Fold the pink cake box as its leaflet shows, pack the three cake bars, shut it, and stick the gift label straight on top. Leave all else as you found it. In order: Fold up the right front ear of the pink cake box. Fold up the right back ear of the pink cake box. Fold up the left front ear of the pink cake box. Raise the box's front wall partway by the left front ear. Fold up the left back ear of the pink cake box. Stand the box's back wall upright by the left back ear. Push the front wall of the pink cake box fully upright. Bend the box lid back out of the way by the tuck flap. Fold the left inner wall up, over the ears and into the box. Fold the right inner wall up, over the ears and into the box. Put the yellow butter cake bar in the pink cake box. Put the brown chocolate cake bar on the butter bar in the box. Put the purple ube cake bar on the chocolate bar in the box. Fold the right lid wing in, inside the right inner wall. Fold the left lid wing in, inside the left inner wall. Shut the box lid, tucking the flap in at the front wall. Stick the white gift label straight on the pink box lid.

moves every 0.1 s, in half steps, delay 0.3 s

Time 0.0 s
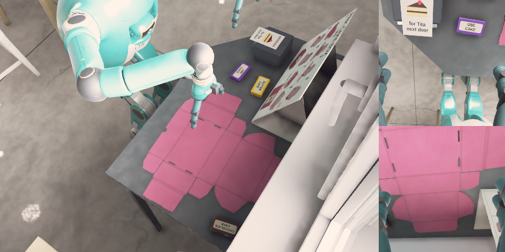C558 R486742412499600500554500584126t500425646i512574647m488574647e413694405 L523733507500600500447500415126t500575645i512426647m488426647e522687581

hold
B500499500
B501495500
B502490501
B503484501
B504479501
B505475501
B506472501
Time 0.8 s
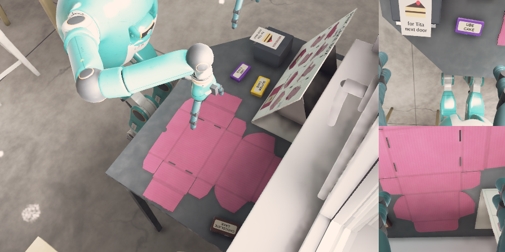C558 R485742410499600500554500584126t500425646i512574647m488574647e412694401 L522733505500600500447500415126t500575645i512426647m488426647e520687577

B506469501
B507466502
B507464502
B507463502
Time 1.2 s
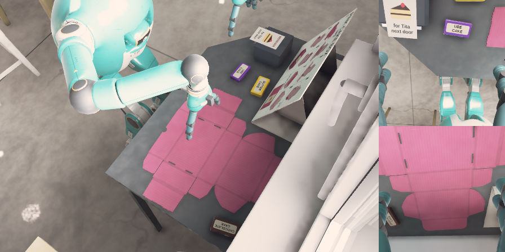C558 R482742400499600500554500584126t500425646i512574647m488574647e408694390 L518733494500600500447500415126t500575645i512426647m488426647e516687566

B507463501
B508463501
B507464502
B507466502
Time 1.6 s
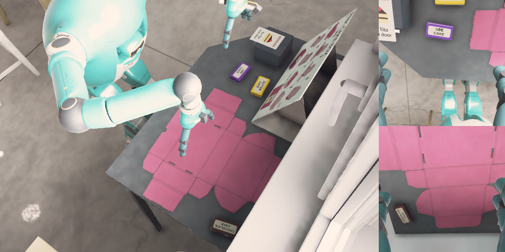C558 R476742385499600500553500585126t500425646i512574647m488574647e403694375 L513733480500600500448500415126t500575645i512426647m488426647e510687552

B506469501
B506472501
B505476501
B504480501
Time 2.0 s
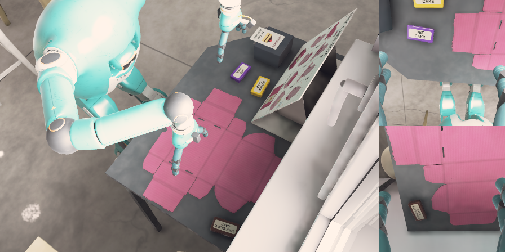C558 R472742371499600500553500585126t500425646i512574647m488574647e398694361 L507733466500600500448500415126t500575645i512426647m488426647e504687539

B503484501
B502489501
B501495500
hold
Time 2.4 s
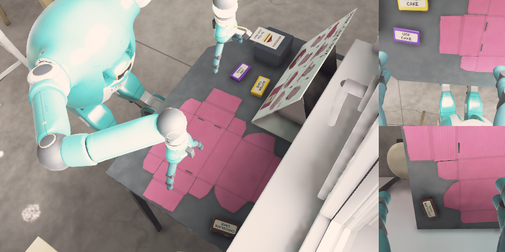C558 R468742362499600501553500585126t500425646i512574647m488574647e395694352 L504733457500600500448500414126t500575645i512426647m488426647e501687530

hold
hold
hold
hold
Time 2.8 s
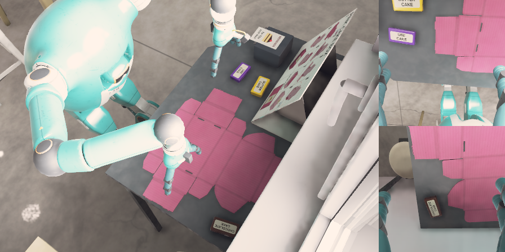C558 R468742360499600500553500585126t500425646i512574647m488574647e395694351 L503733455500600500448500414126t500575645i512426647m488426647e500687529

hold
R500502504502498500500
R501504510506492498500
R503508516510488497500
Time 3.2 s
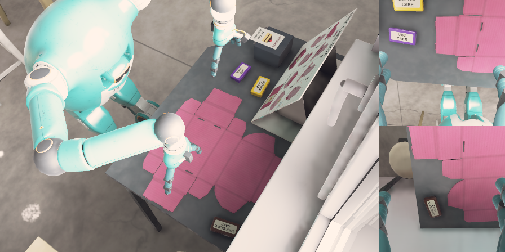C558 R468742360499600500553500585126t500425646i512574647m488574647e395694351 L503733455500600500448500414126t500575645i512426647m488426647e500687529

R502510524514484495500
R502510530519480493500e490502495
R501510536523476492500e490502495
R503510544525472490500e489510493
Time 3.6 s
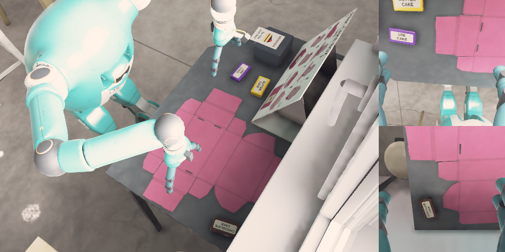C558 R468743363501600506547495588126t500425646i512574647m488574647e394696350 L503733455500600500448500414126t500575645i512426647m488426647e500687529

R504510550529470486500e489510493
R504506554531468482500e483512491
R501502558534468479500e485512491
R503496560536468475500e483512491
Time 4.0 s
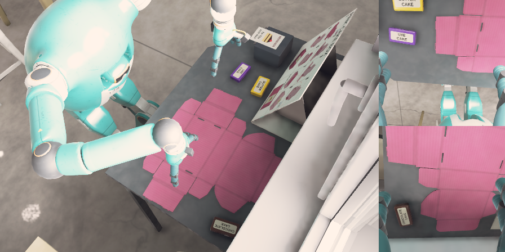C558 R469745372505597523529477593126t500425646i512574647m488574647e392697349 L503733455500600500448500414126t500575645i512426647m488426647e500687529

R505490563538468471500e481514490
R507480563541472465500e477518488
R507474559541476461500e475520488
R508468555541480457500e475514490
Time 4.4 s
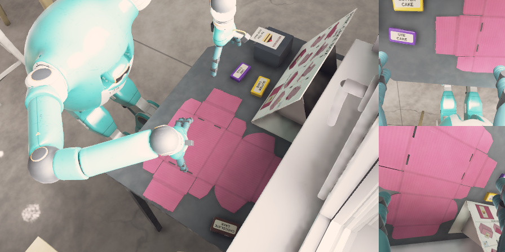C558 R470745385512586549501451587126t500425646i512574647m488574647e388700347 L503733455500600500448500414126t500575645i512426647m488426647e500687529

R510462547540484455500e473518490
R515454537538492451500e475520490
R520452526536500451500e473514492
R523450514534508450500e473514492
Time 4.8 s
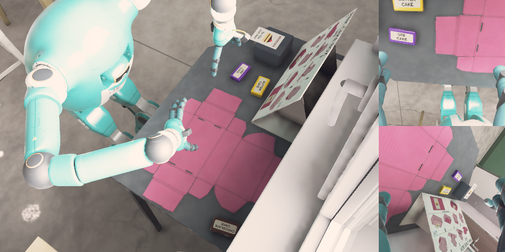C558 R472738398525562574469432567126t500425646i512574647m488574647e383703345 L503733455500600500448500414126t500575645i512426647m488426647e500687529

R528448498530518450500e469516492
R535448483526528452500e468510494
R543450467523540460500e468512494
R550448454520550470500e472510496
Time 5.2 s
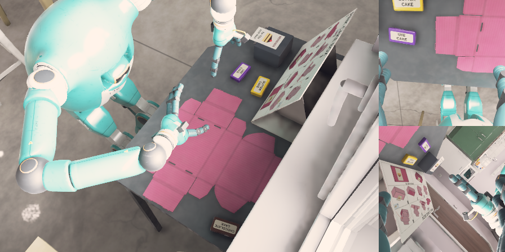C558 R478727403544530585445434551126t500425646i512574647m488574647e377706343 L503733455500600500448500414126t500575645i512426647m488426647e500686529

R551450442518554481500e478500498
R549462436516556495500e482498499
R541474433515556507500e484500499
R529494434513552515500e482500499
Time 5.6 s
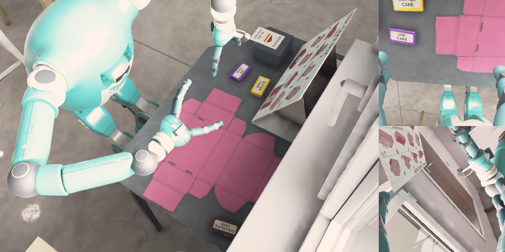C558 R488715394573502568446441560126t500425646i512574647m488574647e371707343 L503733455500600500448500414126t500575645i512426647m488426647e500687529

R517512439510548523500e484498499
R504530448508542531500e490494501
R491546457505536539500e490494501
R476556468503530544500e490494501
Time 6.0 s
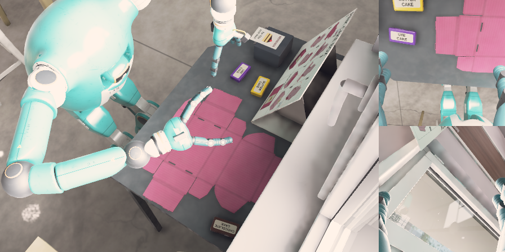C558 R496712379593503535476432569126t500425646i512574647m488574647e368707342 L503733455500600500448500414126t500575645i512426647m488426647e500686529

R463564481500524546500e490494501
R450570492500516550500e490494501
R442572503500510552500e492494501
R431568513498504552500e492494501
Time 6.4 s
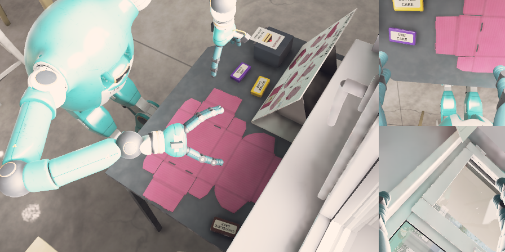C558 R493722371595530512514428569126t500425646i512574647m488574647e365705343 L503733455500600500448500414126t500575645i512426647m488426647e500687529

R422564520496498552500e488498499
R418556524498494550500e494496502
R416550526498490548500e494496502
R414542527498486546500e496498502
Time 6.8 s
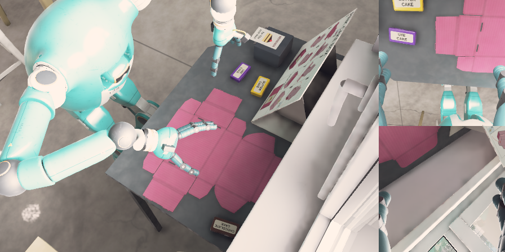C558 R481736372581559506540438567126t500425646i512574647m488574647e363705343 L503733455500600500448500414126t500575645i512426647m488426647e500687529

R416534527499484542500
R418526526499484540500
R424518524499484536500
R430514523499484532500
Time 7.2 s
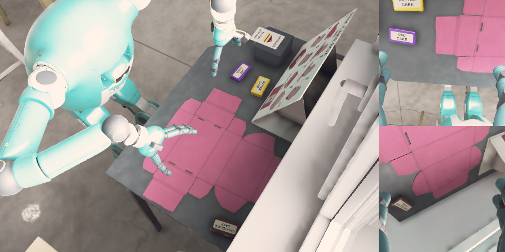C558 R460749378551585511555457572126t500425646i512574647m488574647e361704343 L503733455500600500448500414126t500575645i512426647m488426647e500687529

R438510517500484528500
R447504514500486524500
R455502513501488518500
R465502509501492514500
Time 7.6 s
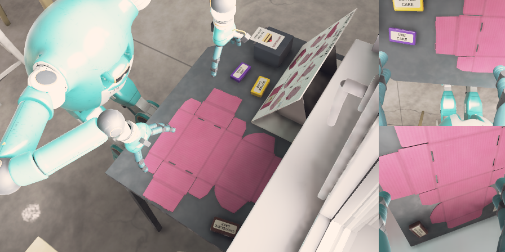C558 R445752383530594515555470578126t500425646i512574647m488574647e360703343 L503733455500600500448500414126t500575645i512426647m488426647e500687529

R475502506501494510500
R486500503502496506500
hold
R500500500500500502500
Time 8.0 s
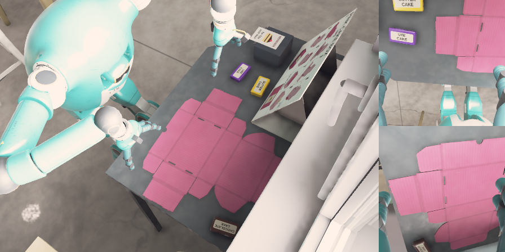C558 R434753386514597518551478583126t500425646i512574647m488574647e359702343 L503733455500600500448500414126t500575645i512426647m488426647e500687529

hold
hold
hold
L498500500
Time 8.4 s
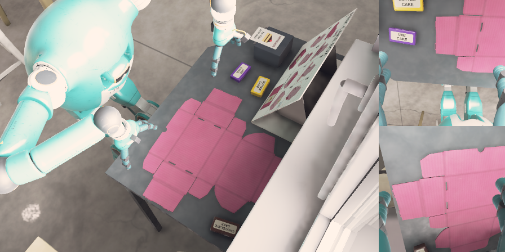C558 R432753387511598519551478583126t500425646i512574647m488574647e359702343 L503733455500600500448500414126t500575645i512426647m488426647e500687529

L494502496498500502500
L487504491498500506500
L481504488495500512500
L473506484493500515500e500500498
L466506479491498517500e498496498
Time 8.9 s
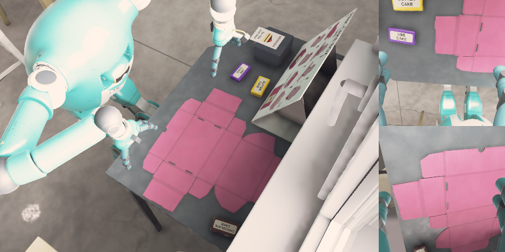C558 R433753387511598518551478583126t500425646i512574647m488574647e359702343 L502733455499600499448499414126t500575645i512426647m488426647e501687529

L458506475490498519500e500500496
L452504472490496525500e502504494
L444502468488496529500e500500494
L439498463487494533500e500500494
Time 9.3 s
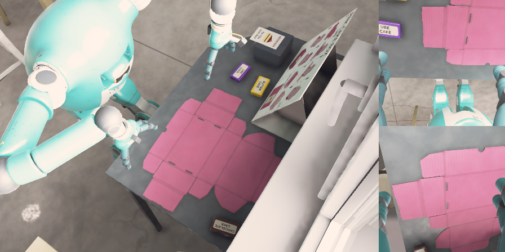C558 R433753387511598518551478583126t500425646i512574647m488574647e359702343 L496735451488599494450489414126t500575645i512426647m488426647e501687528

L435492461487490535500e501500492
L433486459487488539500e502504494
L431482455487484543500e502506494
L431474453486480547500e502506494
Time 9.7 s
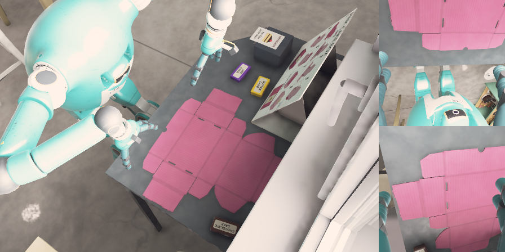C558 R433753387511598518551478583126t500425646i512574647m488574647e359702343 L483734443467593485458471414126t500575645i512426647m488426647e501687526

L436466449488478549500e503506492
L440460445490474551500e503506490
L448456442492470554500e503506490
L461452439495466558500e503506490
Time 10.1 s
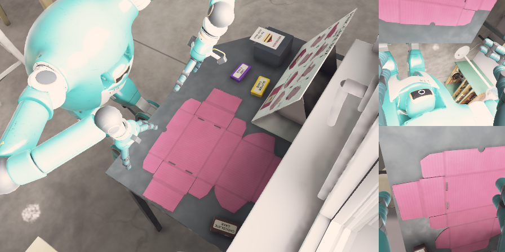C558 R433753387511598518551478583126t500425646i512574647m488574647e359702343 L467729433442576471481453414126t500575645i512426647m488426647e501688525

L475450436499462558500e503508488
L489452433503458558500e503508490
L503456430507454561500e501502492
L520466429511450561500e501504488
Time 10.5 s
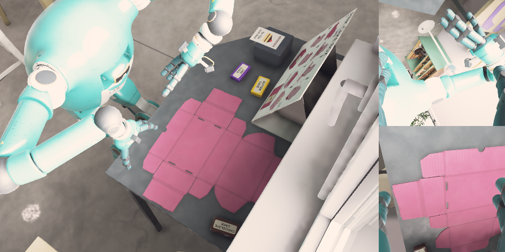C558 R433753387511598518551478583126t500425646i512574647m488574647e359702343 L457719420426547452522450416126t500575645i512426647m488426647e502689522

L536478431517448560500e503508490
L547492433521448560500e503508488
L553506440524450558500e501504486
L556520446528450554500e501506486
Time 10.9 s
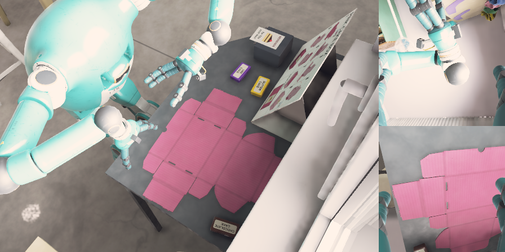C558 R433753387511598518551478583126t500425646i512574647m488574647e359702343 L459710404432520429566475429126t500575645i512426647m488426647e502690519

L554526452530454551500e499502482
L547536458530456549500e498498478
L543544465533460545500
L536554475537464543500
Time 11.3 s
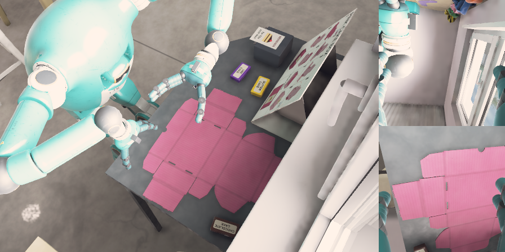C558 R433753387511598518551478583126t500425646i512574647m488574647e359702343 L471712391456512411589520459126t500575645i512426647m488426647e502690516

L529560482539466543500
L519568491539468541500e496498478
L510572501543470539500e498504478
L499578510545472538500e498504478
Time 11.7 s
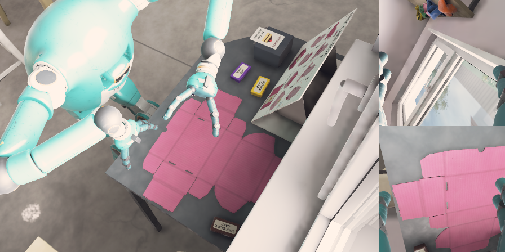C558 R433753387511598518551478583126t500425646i512574647m488574647e359702343 L480722384477525406583555494126t500575645i512426647m488426647e501689510

L490576519547476536500
L482580529554478532500
L477570534556484524500
L477554534551492512500
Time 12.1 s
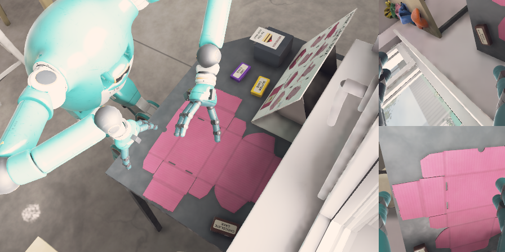C558 R433753387511598518551478583126t500425646i512574647m488574647e359702343 L482739385486549414562572531126t500575645i512426647m488426647e500689506

L485534535544500499500e494502475
L491520533539504491500e496506478
L498512532535504489500e496506480
L499506532533506489500e495504482
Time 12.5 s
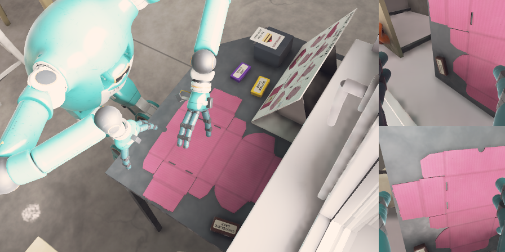C558 R433753387511598518551478583126t500425646i512574647m488574647e359702343 L477753393485576436548562563126t500575645i512426647m488426647e498689500

L501500532531506490500e495504482
L503496532529506490500e495504482
L503496534529504490500e497506486
L503494532527504492500e497506486
